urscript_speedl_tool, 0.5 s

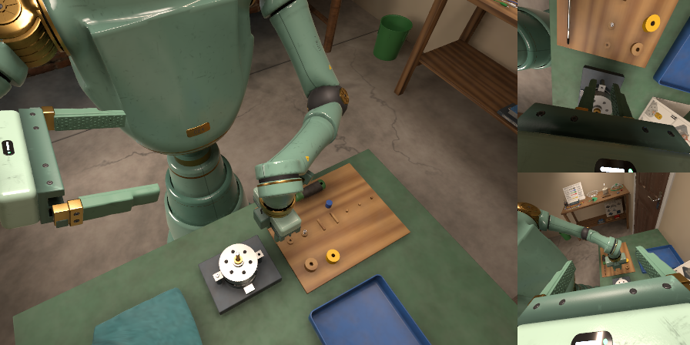R -146 285 225, 79 41 46, 49 3 -87, 110. L 38 668 309, 1 100 0, 50 0 -87, 27. Base. Camera 820, 0 82 57, 100 0 0

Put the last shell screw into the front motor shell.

speedl(in_tool([0.000, 0.000, 0.000, 0.00, 0.00, 0.00]), a=5) # right
rq_move(0) # right
speedl(in_tool([0.177, -0.005, 0.107, 0.00, -0.01, -0.02]), a=5) # left
rq_move(193) # left
set_base([0.000, 0.000, 0.000])
